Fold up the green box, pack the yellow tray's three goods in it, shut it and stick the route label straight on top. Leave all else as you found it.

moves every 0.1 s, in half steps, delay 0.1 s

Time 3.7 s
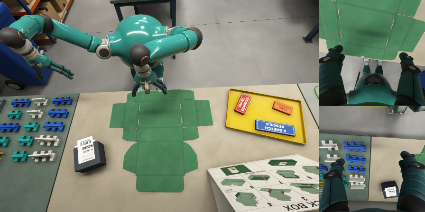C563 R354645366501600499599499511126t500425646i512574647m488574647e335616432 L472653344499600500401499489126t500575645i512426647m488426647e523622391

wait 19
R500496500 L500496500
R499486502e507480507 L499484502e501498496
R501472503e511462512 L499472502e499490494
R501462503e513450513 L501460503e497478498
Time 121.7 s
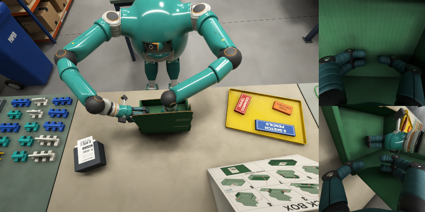C563 R465668317571570502570429503031t500476630i512523631m488524631e379625373 L495697324500600499600500504023t500521627i512480628m488480628e559626362

R470496545m500500499e457484536
R470494540m500499500e463484533
R470496538e466488533
R480498525e478494522
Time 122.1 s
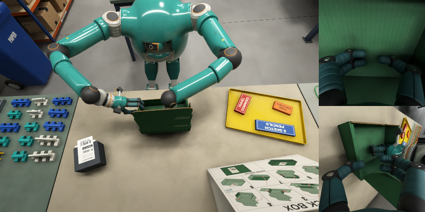C563 R459667327571570502570429503031t500476630i512523631m488524630e369622381 L495697324500600499600500504023t500521627i512480628m488480628e559626362

Re493500507
hold
hold
hold
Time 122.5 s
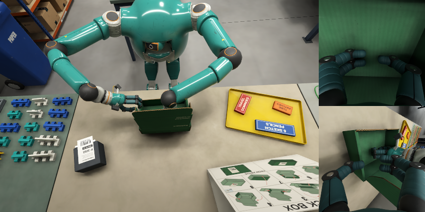C563 R457666330571570503570429503030t500476630i512523631m488523631e366621384 L495697324500600499600501504023t500521627i512480628m488480628e559626362

R484488506499492509500t500496500i500503500m500504500 L504480508
R470476516496484517500t500493500i500507500m500507500 L503438517i500496503m500496503
R464468521495480518500i500506500 L499408531t500503501i500496501m500496501
R463470526497480519500 L499406545t500503500i500496500m500496500
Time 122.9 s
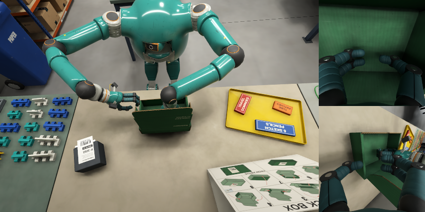C563 R453663332565576507575434510039t500471630i512527631m488527631e366619385 L496688326500600500600500504029t500524629i512477630m488478631e560623362

R463472523497480519500 L504410548500496500500t500503500i500497500e523448516
R464474521495480521500 L514416543502492501500e528448519
R462474520497480519500 L537438537503482499500e540462522
R461472519495480518500e502482504 L559460528501470498500e555474530
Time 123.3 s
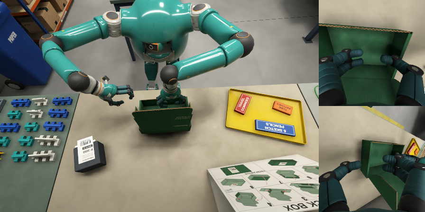C563 R444657337552585513581447524044t500469629i512530631m488530631e365614386 L498669336500600499600500508035t500527629i512474630m488474630e566612366

R457478517495480518500e498482511 L569478520500464500500e562482533
R452482514494478515500e496486509 L570484518502464501500
R446476505494476513500e493484514 L569482513500466500500
R440490503494476513500e492494512 L571492509501464498500
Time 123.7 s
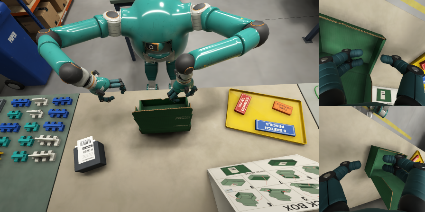C563 R434652341539591516582458539044t500469630i512530631m488530631e364609389 L513664341500600499594501534036t500527629i512474630m488474630e579607373

R437488496493476510500e492494512 L570490504501464498500
R437490494493476510500e493496510 L567490497502466501500
R435492492493474510500e493496510 L567494490502466501500
R434492494493474510500 L566496484500464500500
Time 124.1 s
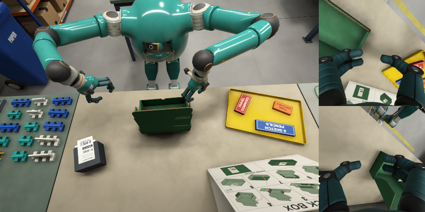C563 R420649340529594517576467555044t500469630i512530631m488530631e363608391 L528662341500600500582500557036t500527629i512474630m488474630e589606381

R432490493493474510500 L567496480498464499500
R432492493494476508500 L567498475501464498500
R434490494493476507500 L566498474501464498500
R434490494492474509500 L566500474500466500500
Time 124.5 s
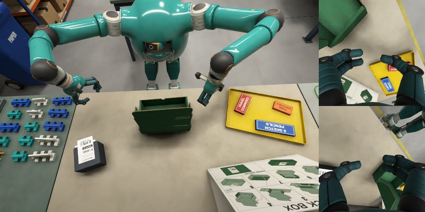C563 R405647339520597517566474570044t500469630i512530631m488530631e361608394 L542661337500600500563500577036t500527629i512474630m488474630e596607387

R434492494493474510500 L566498474498466499500
R438492495493476510500 L562498477498466499500
R462496496496486507500 L539500485500480500500
hold
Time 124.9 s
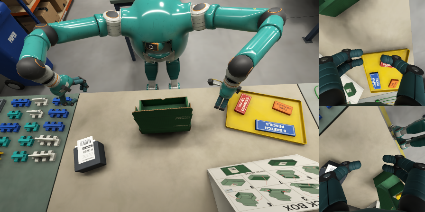C563 R391645337511598514554482583044t500469630i512530631m488530631e359608396 L556661331500600500542500591036t500527629i512474630m488474630e600608391

hold
R500500500
hold
hold
L499500502
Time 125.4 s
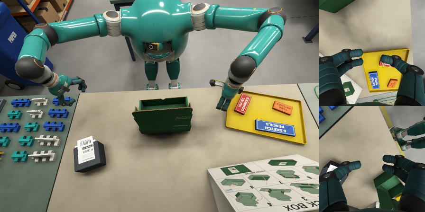C563 R391645337510598514553483583044t500469630i512530631m488530631e359608396 L556661331500600500542500591036t500527629i512474630m488474630e600608392

R501500503 L498498503
L499498502
hold
hold
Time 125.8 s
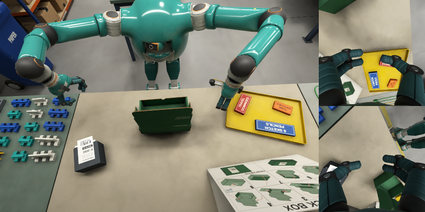C563 R391645338510598514553483583044t500469630i512530631m488530631e359608397 L556660332500600500542500591036t500527629i512474630m488474630e600608392

hold
Lt500506506i500494506m500494506
Lt500519515i500480515m500479515
Lt500537516i500463516m500463516
Lt500536510i500460509m500460509
Lt500528502i500473502
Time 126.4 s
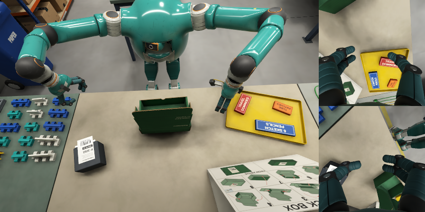C563 R391645338510598514553483583044t500469630i512530631m488530631e359608397 L556660332500600500542500591091t500554646i512446647m488446647e600608392

Lt500515499i500487499m500487499
hold
Lt500502499
hold
B500504499
B500511498
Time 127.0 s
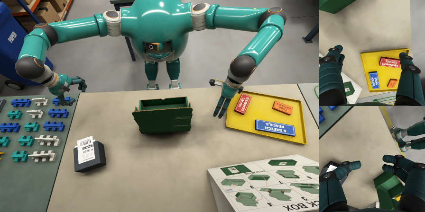C563 R391645338510598514553483583044t500469630i512530631m488530631e359608397 L556660332500600500542500591126t500575646i512426647m488426647e600608392

B500518497
B500524496
B500529495
B500532494
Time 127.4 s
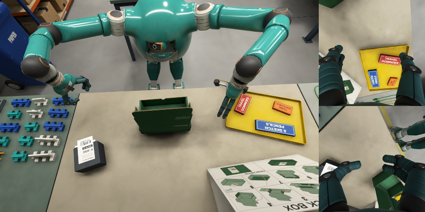C563 R396645338510598514554482582044t500469630i512530631m488530631e365608398 L562660331500600500543500590126t500575645i512426647m488426647e607608391

B501533494
B501532494
B500529494
B500524495
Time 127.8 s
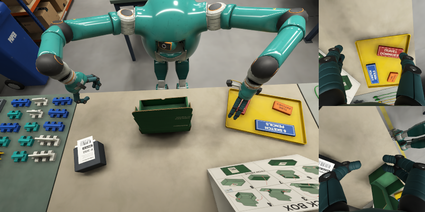C563 R409645340510598514556483581044t500469630i512530631m488530631e378608399 L574660329500600500544500590126t500575645i512426647m488426647e619608388

R497500501 B500518497
B500511498
hold
hold
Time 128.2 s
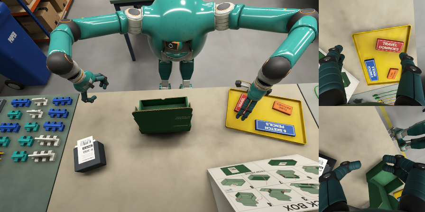C563 R416645340510598514556483581044t500469630i512530631m488530631e386608400 L581660328500600500545500589126t500575645i512426647m488426647e627608386

L504500498t500499500i500501500m500501500 B500500500
L534502485500494500500t500490500i500510500m500510500
L571504470500488500500t500487500i500512500m500512500
L585504463500486500500t500489500i500511500m500511500
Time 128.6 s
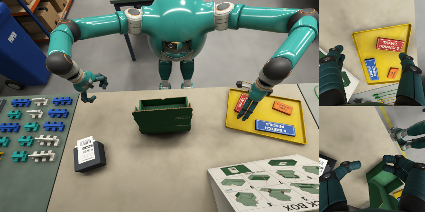C563 R415645340511598514556482581044t500469630i512530631m488530631e386608401 L583660327500600500544500590126t500572646i512429647m488429647e628608387

L583504462500486500500t500492499i500510499m500510499
L581504463500486500500t500494500i500511500m500511500
L582504464498486499500t500494500i500511500m500511500
L583504462499486497500t500494500i500512500m500512500e493502493
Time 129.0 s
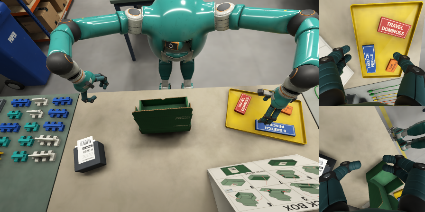C563 R415645340511598514556483581044t500469630i512530631m488530631e386608401 L602661318499600500534500594098t500559645i512444647m488444647e629610388

L582506464499486497500t500493500i500511500m500511500e488502485
L569522469498488499500t500492500i500504500m500504500
L555538476500490500500t500492500i500504500m500504500
L532528485t500495500i500500499m500500499
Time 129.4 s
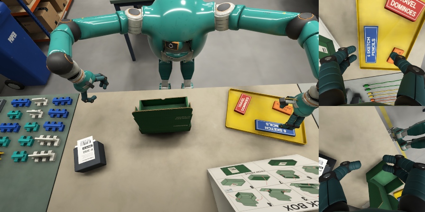C563 R416645340511598514556483581044t500469630i512530631m488530631e386608401 L619664311500600500525500597078t500551646i512456647m488456647e627612385

Lt500497500i500507499m500507499
Lt500500499i500501500m500501500
Lt500499500i500502500m500502500
L500508500t500497500i500498500m500498500
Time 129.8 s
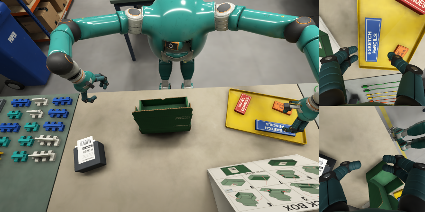C563 R416645340510598514556483581044t500469630i512530631m488530631e386608401 L623667309500600500522500597069t500546645i512460646m488460646e627614383

L502548504i500499500m500499500
L504588505
L504600505
L502592504e506528499
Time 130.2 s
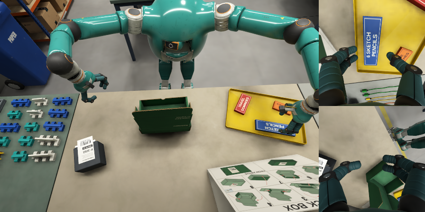C563 R416645340511598514556483581044t500469630i512530631m488530631e386608401 L623677310500600500522500597068t500543645i512458646m488458646e628617384

L501562503
L500532500
L500512500
L500504500
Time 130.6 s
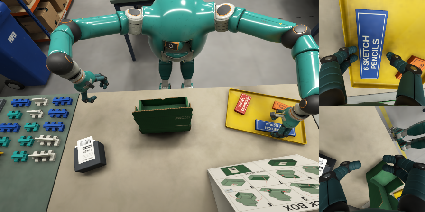C563 R416645340510598514556483581044t500469630i512530631m488530631e386608401 L623691310500600500522500597067t500543645i512459646m488458646e629622384

hold
hold
L499502497t500495500i500505500m500505500
L499500494501500498500
Lt500495500i500505500m500505500
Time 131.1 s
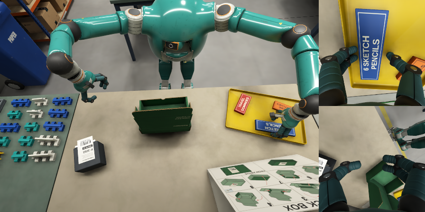C563 R416645340510598514556483581044t500469630i512530631m488530631e386608401 L623692310500600500522501598066t500542645i512460646m488459646e629622384

L499498497t500495500i500505500m500505500
Lt500495500i500505500m500505500
Lt500495500m500505500
Lt500501500i500499500m500505500
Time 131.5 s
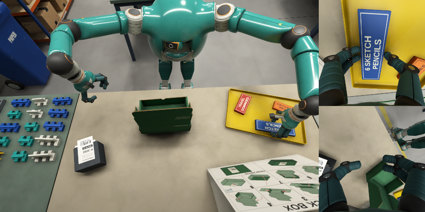C563 R416645340510598514557482581044t500469630i512530631m488530631e386608401 L623691309500600500522500597054t500536645i512466646m488465646e628622383

Lt500498500i500501500m500501500
Lt500494499i500504500m500502500
Lt500490498i500506499m500504499
L500494500t500490498i500507499m500506499
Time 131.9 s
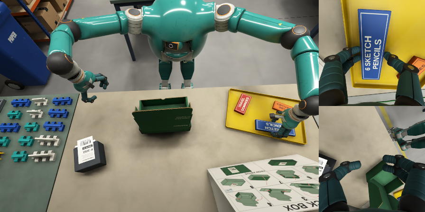C563 R416645340510598514556483581044t500469630i512530631m488530631e386608401 L623691309500600500522500597052t500535646i512466646m488466647e628622383

L500456500m500507499
L500414500i500508499
L499392502
L489396505500498500500e493458503
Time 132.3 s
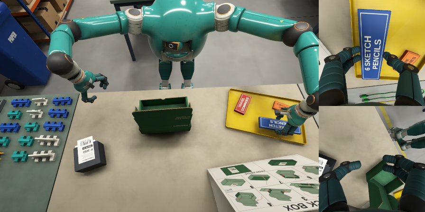C563 R416645340510598514556483581044t500469630i512530631m488530631e386608401 L623679309500600500522500597051t500535645i512467646m488467646e628619384

L462420518500496500500
L433446532500494500500
L417474541500492500500
L408492547502490501500
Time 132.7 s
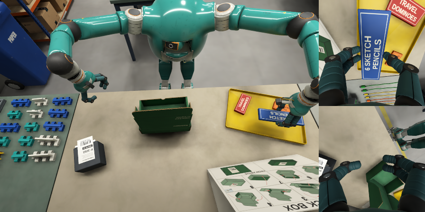C563 R416645340510598514556482581044t500469630i512530631m488530631e386608400 L613664314500600499519500598050t500535645i512467646m488467646e629612387

L404500549502490501500
L405502547500490500500e499486504
L405502547500490500500
L404500549501490503500
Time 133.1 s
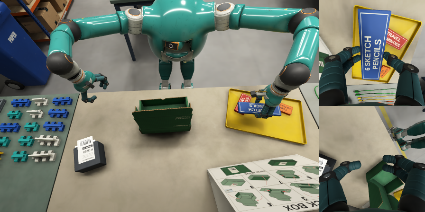C563 R416645340510598514557483581044t500469630i512530631m488530631e386608401 L593664325501600500512500599050t500535645i512467646m488467646e630609389

L404502549501492503500
L404500546502492501500
L404500546502490501500
L405500547500490500500e470488473
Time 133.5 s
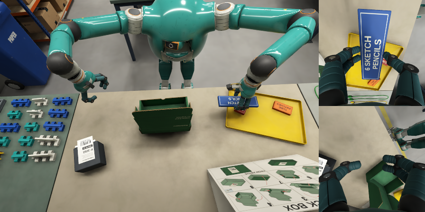C563 R416645340510598514556482581044t500469630i512530631m488530631e386608401 L572664335501600500505500600050t500535645i512467646m488467646e627608386

L405500547500490500500e464486468
L403500543502492501500e455488463
L400502537501492503500e446488459
L398504525
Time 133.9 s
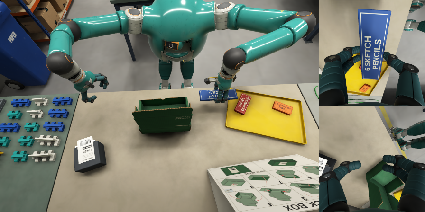C563 R416645340510598514556482581044t500469630i512530631m488530631e386607401 L551664345501600500498500600050t500535645i512467646m488467646e619605379

L395500516500496500500
L395502506
L393504500
L395504499e406498463
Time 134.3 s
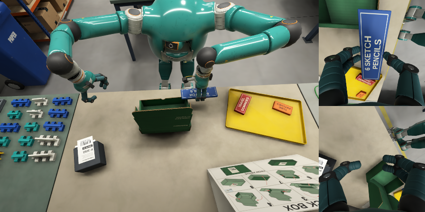C563 R416645340510598514556483581044t500469630i512530631m488530631e386608401 L528665348501600500496500600050t500535645i512467646m488467646e602604368

L395502499e405492472
L396502497
L398504487
L406510471
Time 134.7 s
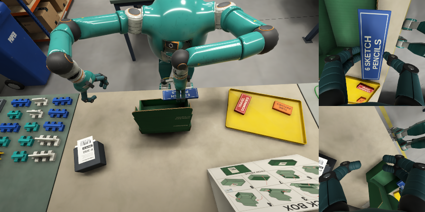C563 R416645340510598514557483581044t500469630i512530631m488530631e386607401 L505665347501600501496499600050t500535645i512467646m488467646e581604362

L428512446
L449518429
L463530429
L471544439
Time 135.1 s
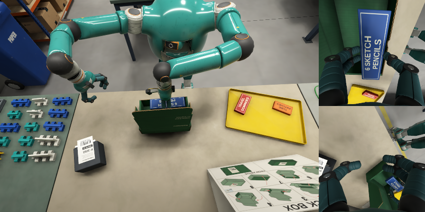C563 R416645340510598514556483581044t500469630i512530631m488530631e386607401 L490669335501600501496499600050t500535645i512467646m488467646e562609359

L484558463e475532498
L495568487e495530497
L501572498
L502568501
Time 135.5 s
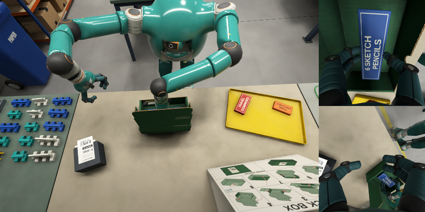C563 R416645340510598514556483581044t500469630i512530631m488530631e386608401 L487682329500600501496499600050t500535645i512467646m488467646e555616359

L502550501
L500528500
L500512500
hold
